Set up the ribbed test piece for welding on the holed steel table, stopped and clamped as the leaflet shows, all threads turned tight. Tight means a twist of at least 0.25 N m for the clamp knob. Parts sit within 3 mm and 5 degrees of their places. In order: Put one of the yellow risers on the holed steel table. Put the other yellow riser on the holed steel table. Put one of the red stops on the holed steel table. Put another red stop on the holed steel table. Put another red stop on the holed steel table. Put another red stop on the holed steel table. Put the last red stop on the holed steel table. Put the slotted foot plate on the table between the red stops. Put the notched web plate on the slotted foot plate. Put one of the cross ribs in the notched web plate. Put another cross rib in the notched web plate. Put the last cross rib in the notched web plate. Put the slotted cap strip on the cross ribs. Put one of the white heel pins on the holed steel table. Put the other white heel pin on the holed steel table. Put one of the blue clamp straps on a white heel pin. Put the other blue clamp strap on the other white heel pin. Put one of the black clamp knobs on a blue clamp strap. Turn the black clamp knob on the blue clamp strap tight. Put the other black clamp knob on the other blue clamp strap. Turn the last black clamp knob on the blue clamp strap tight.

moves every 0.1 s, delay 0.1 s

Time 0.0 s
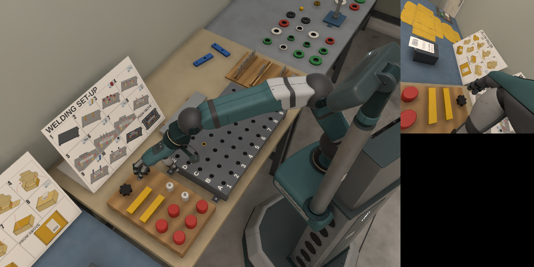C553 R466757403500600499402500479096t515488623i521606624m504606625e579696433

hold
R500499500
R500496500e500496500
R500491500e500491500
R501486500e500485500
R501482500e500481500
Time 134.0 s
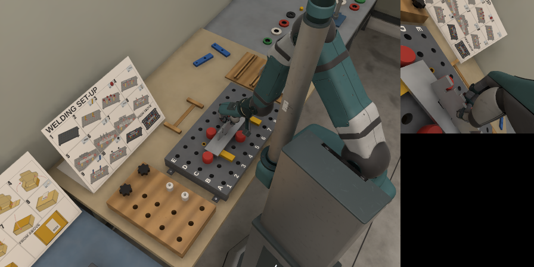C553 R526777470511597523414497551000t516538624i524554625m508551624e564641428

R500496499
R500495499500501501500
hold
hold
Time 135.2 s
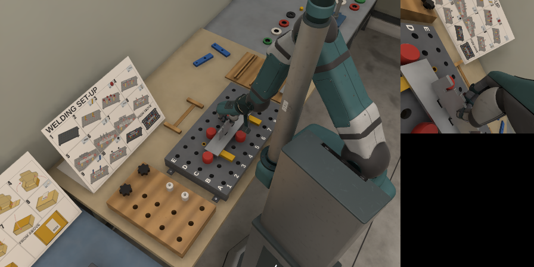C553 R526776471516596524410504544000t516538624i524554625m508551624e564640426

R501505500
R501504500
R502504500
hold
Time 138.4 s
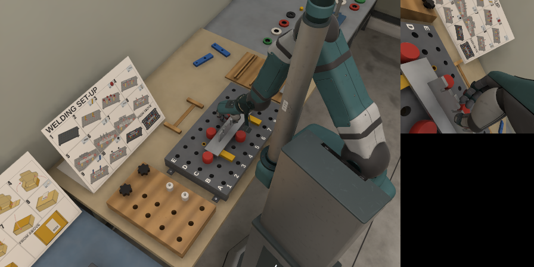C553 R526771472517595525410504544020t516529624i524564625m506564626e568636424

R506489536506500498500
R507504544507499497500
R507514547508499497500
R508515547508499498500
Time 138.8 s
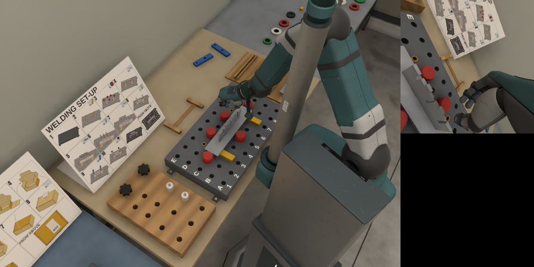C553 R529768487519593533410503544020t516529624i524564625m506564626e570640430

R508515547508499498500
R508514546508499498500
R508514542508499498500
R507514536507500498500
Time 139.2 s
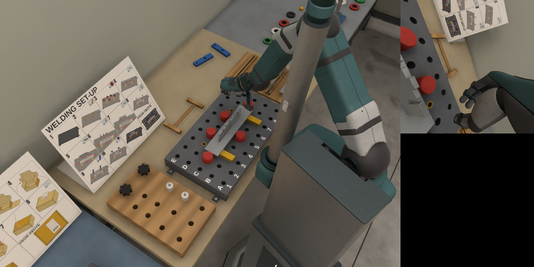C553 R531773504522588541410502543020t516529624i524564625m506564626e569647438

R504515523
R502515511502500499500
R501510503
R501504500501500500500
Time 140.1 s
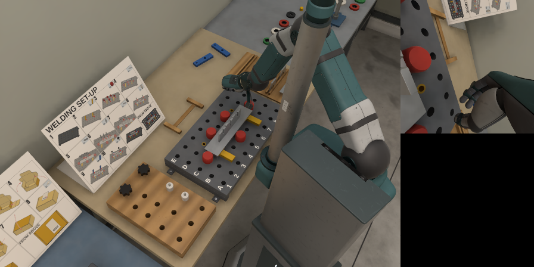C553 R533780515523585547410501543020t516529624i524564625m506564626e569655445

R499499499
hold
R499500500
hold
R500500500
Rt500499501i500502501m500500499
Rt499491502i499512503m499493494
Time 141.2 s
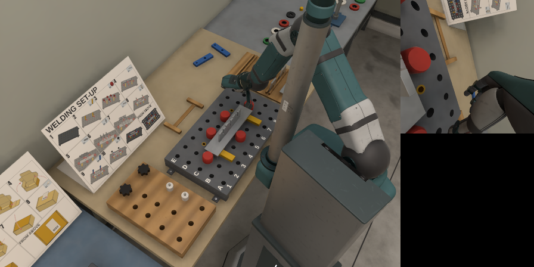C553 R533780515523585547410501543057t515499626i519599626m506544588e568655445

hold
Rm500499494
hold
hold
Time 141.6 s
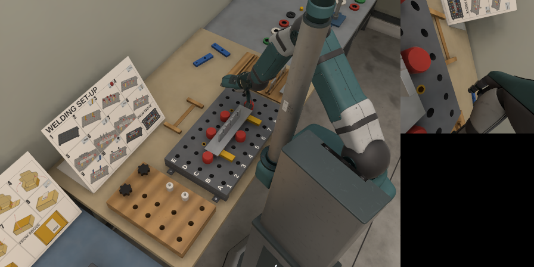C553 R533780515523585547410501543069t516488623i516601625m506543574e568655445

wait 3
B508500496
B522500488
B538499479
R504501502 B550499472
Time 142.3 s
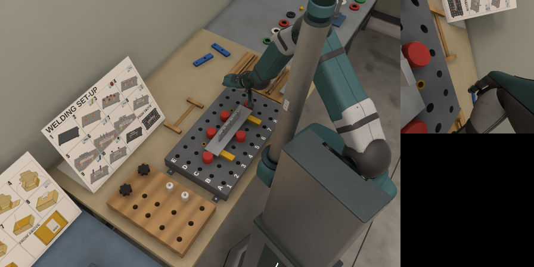C553 R540780519524585547411501545069t516488623i516601625m506543574e577655450

R502500501 B556498469
B556498470
B548499474
B536499482
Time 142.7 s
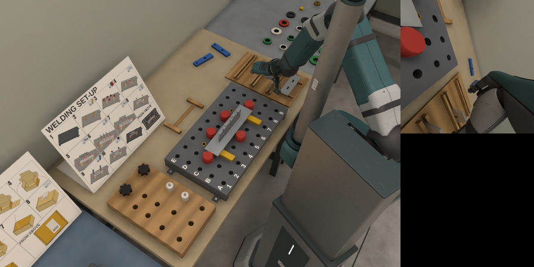C553 R572780537528585544415501553069t516488623i516601625m506543574e601655464

R497499498 B520500489
hold
hold
hold
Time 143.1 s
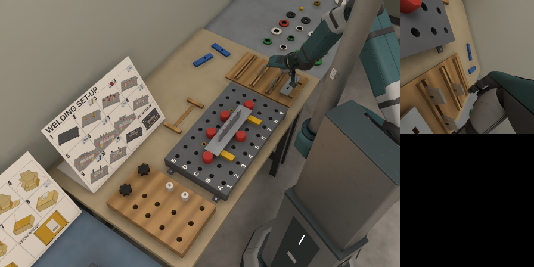C553 R581780541529585544416501555069t516488623i516601625m506543574e607655467

hold
hold
hold
hold
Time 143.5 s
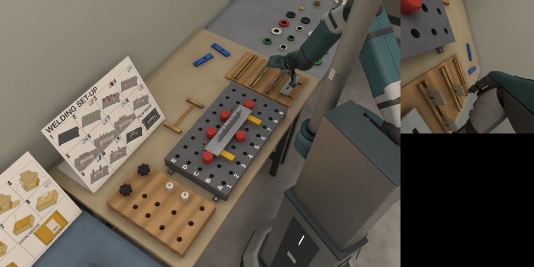C553 R581780541529585544416501555069t516488623i516601625m506543574e607655467

hold
hold
hold
hold
R506502511502500499500t499518501i499489500
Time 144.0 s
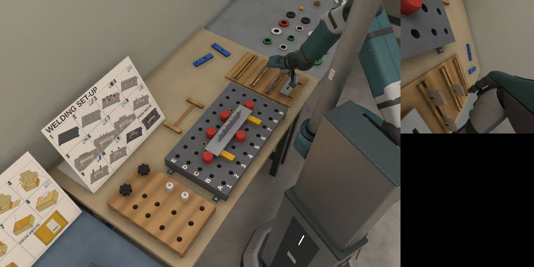C553 R581780541529585544416501555069t516488623i516601625m506543574e607655467

R512505523503501498500
R516507530504501498500t500516501
R515508529505501498500t500514500i500491499
R511511521504500498500t500515500i500488500
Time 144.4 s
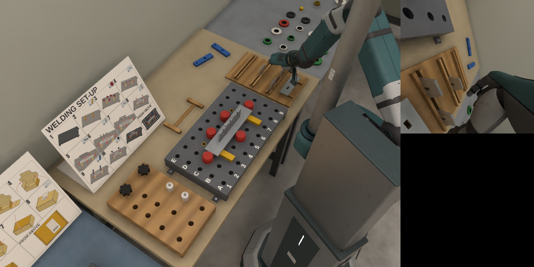C553 R585782549531583546417501556047t515505624i515590625m506543574e609659470

R507513512t500514500i500487500
R503510505t500511500i500488500
R501505501t500508500i500488500
Rt500508500i500488500
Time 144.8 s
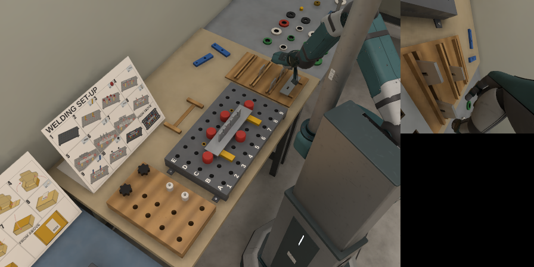C553 R588787555533581549417501556023t515521624i515575625m506543574e610665474

Rt500499500i500498500
Rt501507498i501492498m500500498
Rt500503500i500496500m500501500
Rt500503500i500496500
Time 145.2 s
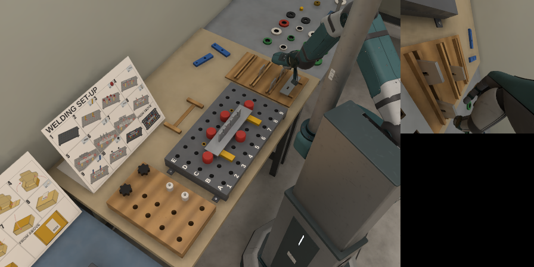C553 R588787555533581549417500556013t515527624i516566625m506543573e610665474

Rt500501501m500500501
Rt501505499i501494499m500500499
R501503500t500501500i499500500m500500501
R501507500501500500500t500505499i500495499m500500499
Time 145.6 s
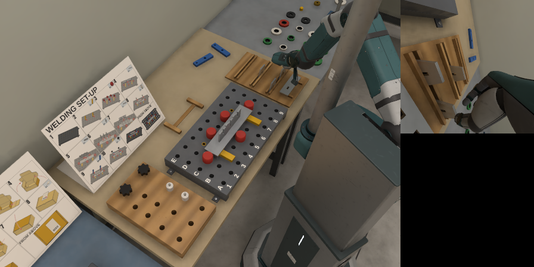C553 R588787555533581549417500556007t515531624i516562625m506544573e610665474

R500511499t499498501i499503501m500500501
R500514499t500498501
R500514499
R500513499t500499500i500501500
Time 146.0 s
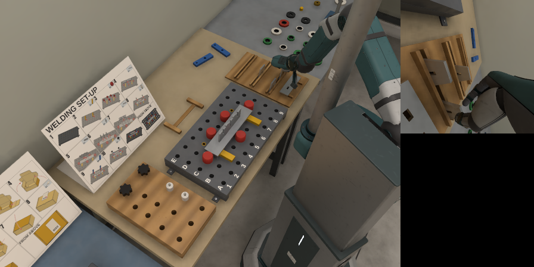C553 R589793555533580550417500556009t515530625i515564626m506544574e609670476

R500507499
R500503499
hold
Rt500505500i500495500
hold
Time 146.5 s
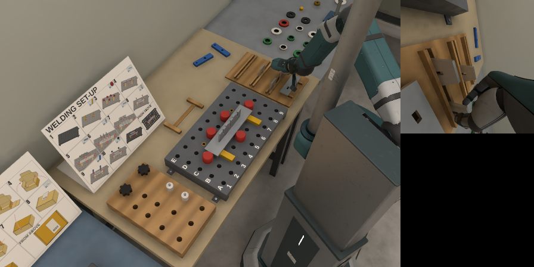C553 R589794555533580550417500556009t515530624i515564625m506544574e609672477

Ri501495500
Rt500504500i501494500
Rt500504500i501495500
Rt500504500i501495500
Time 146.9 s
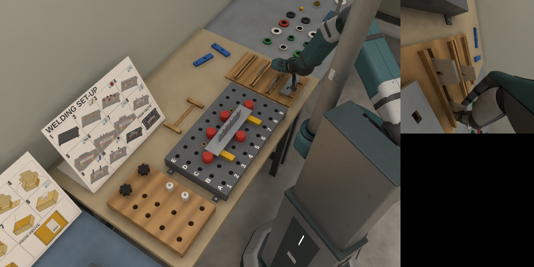C553 R588794555533580550417500556000t515535624i516557626m506544574e609671477

Rt500504500i501494500
Rt500502499i500497499
Rt501507498i501492497m500500498
Rt501511496i502488495m500500497
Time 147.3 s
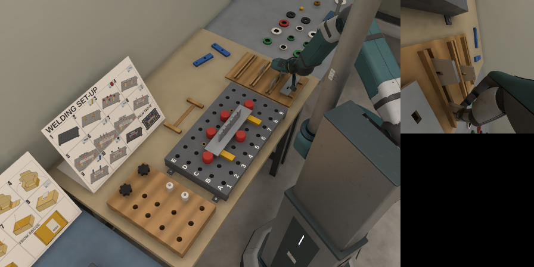C553 R588794555533580550417500556000t515537625i517555626m506544574e609671477

R500499500t501512496i502488495m500500497
R500495500t501513495i502487495m500500497
R500489500m500500497
R500482499t501512496m500500497
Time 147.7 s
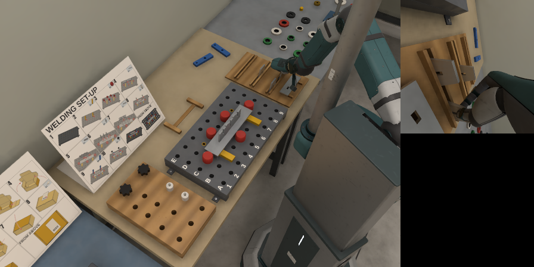C553 R588794555533580550417500556000t516538624i517554625m506544571e609671477

R500476499m500500497
R498469498501499499500
R495464497501498499500m500500497
R488465493501497500500
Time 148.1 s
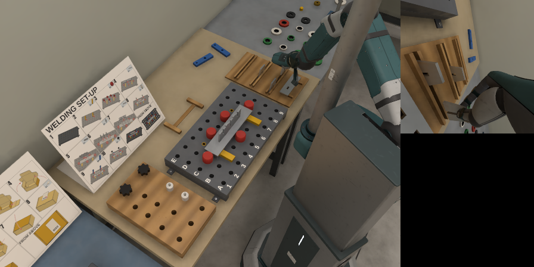C553 R588785554533580550417500555000t515538624i517554625m506544567e610664473

R483470490501496500500m500500497
R483479489501496500500
R487487491501496500500
R493493495501498500500m500501498
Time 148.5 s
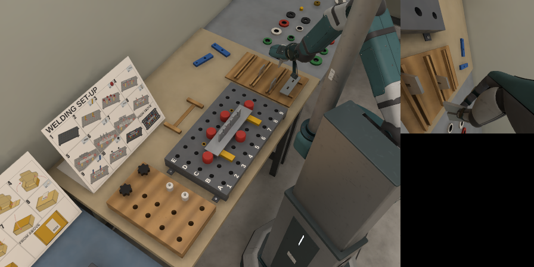C553 R581772551530579554414499550000t515538624i517554625m506544564e608653466

hold
hold
R499500500
hold
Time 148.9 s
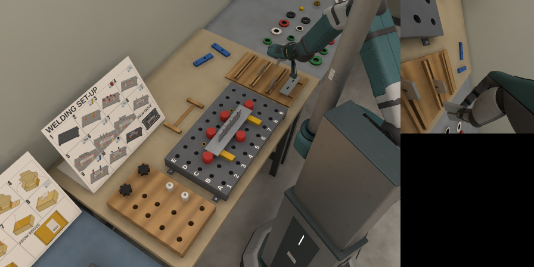C553 R580771550530578554413499550000t515538624i517553625m506545563e608653466

hold
B502500503
B508500509
B518500519
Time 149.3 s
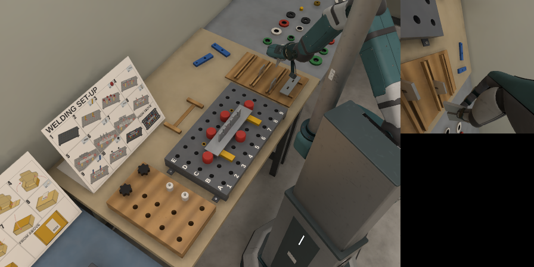C553 R579771550529578555413499549000t515538624i517553625m506545563e608653466

B528501530
R501500500 B537501540
B545502548
B553502556
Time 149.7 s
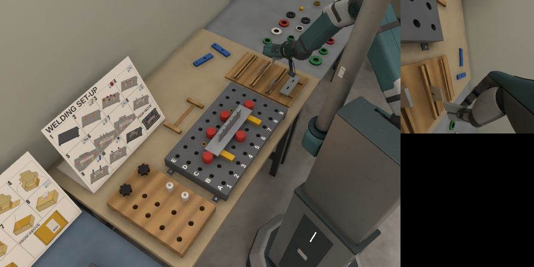C553 R575771552524578557408499540000t515538624i517553625m506545563e611653470

B559503565
R500500501 B564504571
B569505577
R499500499 B572505578
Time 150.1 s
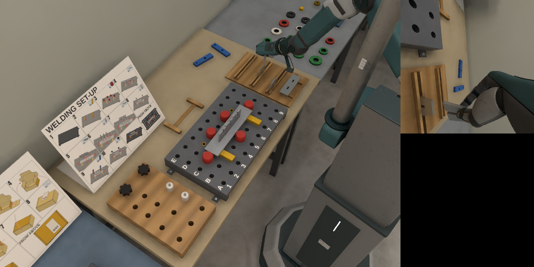C553 R563771555511578561402499519000t515538624i517553625m506545563e617653485

B573505580
B573505580
B571505579
B569505577
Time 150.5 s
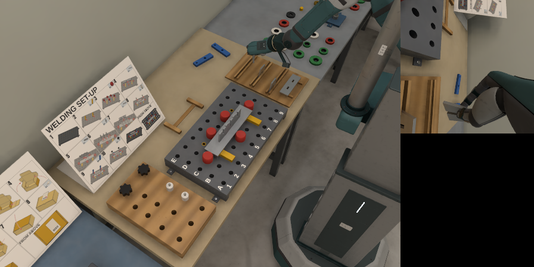C553 R553771556498579562400499499000t515538624i517553625m506545563e620653496

B565505573
B560504566
B553503558
R500499500 B546503550
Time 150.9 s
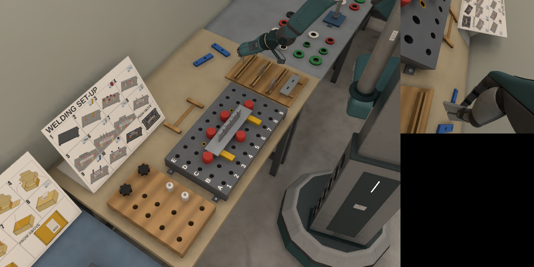C553 R542771555485579560403499477000t515538624i517553625m506545563e620653512

B538502542
B529502531
B520501520
R501499500 B510501510
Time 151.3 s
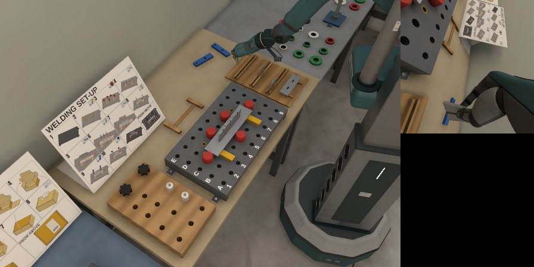C553 R537771553479579558406499467000t515538624i517553625m506545563e619653519

B503501508
Rt503512496i502488496 B500501519
B501501537
R499500499 B501501553
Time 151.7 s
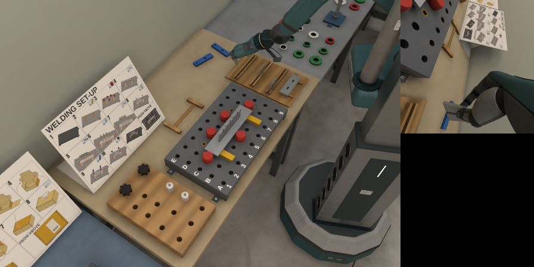C553 R534771547476579557407499463000t516538624i517554626m506545563e617653517

B502501564
R500500499 B503501571
B503501574
B503501573
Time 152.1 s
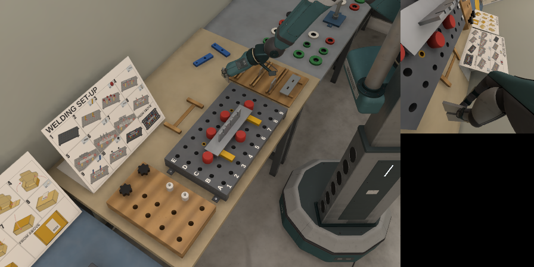C553 R525771522467579552415499448000t516538624i517553626m506545563e613653508

B503501568
B502501559
B501501547
B501501533
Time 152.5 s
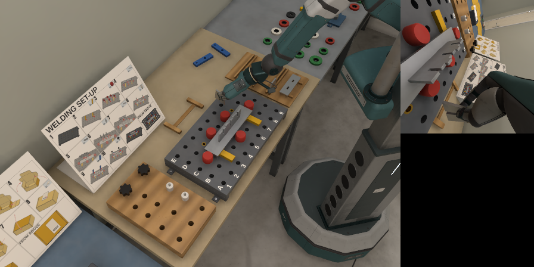C553 R520771492457579545427499432000t516538624i517553626m506545563e608653494

R501499501 B500501517
hold
hold
R500499500
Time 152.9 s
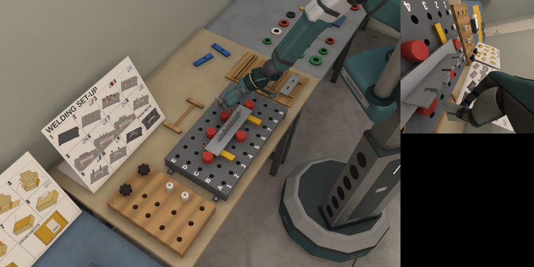C553 R520771488456579543429499430000t516538624i517553626m506545563e608653492

hold
hold
hold
R501494500 B500500500
R501488498
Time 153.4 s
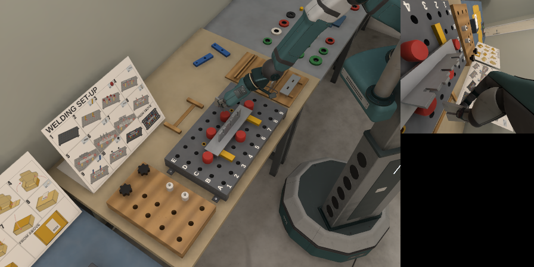C553 R520771487456578543429499430000t516538624i517553626m506545563e609652492

R502482492500498501500
R503479483500497501500
R504476472500495502500
R506474463500493502500
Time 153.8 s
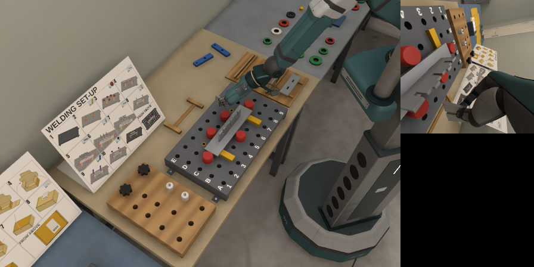C553 R520764484454578542430498428000t516538624i517553626m506545563e612649491

R507473456500491502500
R508477453500491503500
R507497458500492503500
R505518467500494502500
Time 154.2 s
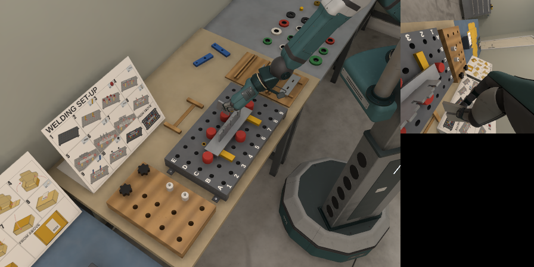C553 R523753465446576536440495420000t516538624i517553626m506545563e618643483

R502529480
R501527491
R502517498
R501507499500500500500
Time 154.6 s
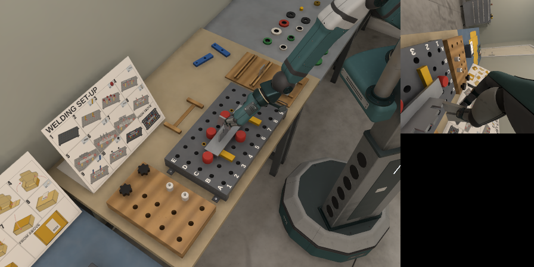C553 R523764458444576534444495417000t516538624i517553626m506545563e613650480

hold
hold
R501499500
hold
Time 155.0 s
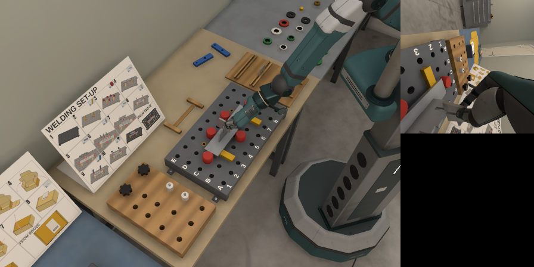C553 R523765458444576533444495417000t516538624i517553626m506545563e613650479

hold
hold
R500500500500500502500
R501501500500499504500
R502502500500499504500
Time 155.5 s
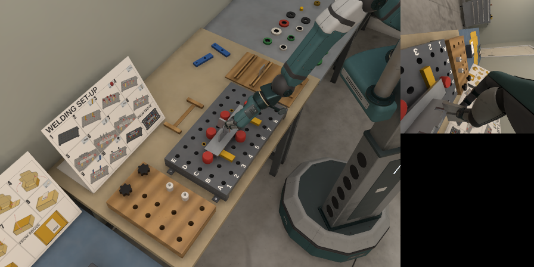C553 R523765458442574533445493417000t516538624i517553626m506545563e613650479

R501504500
R500505500
R500506500
R500506501
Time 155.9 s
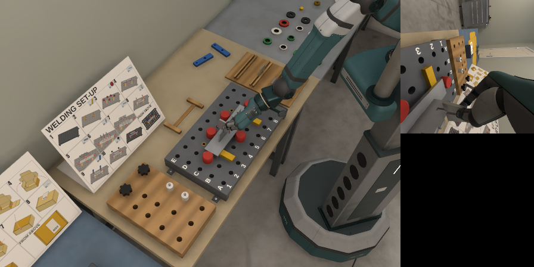C553 R523767458440573533445492417000t516538624i517553626m506545563e611652479

R501506501
R500505500
R500505500
R500505500
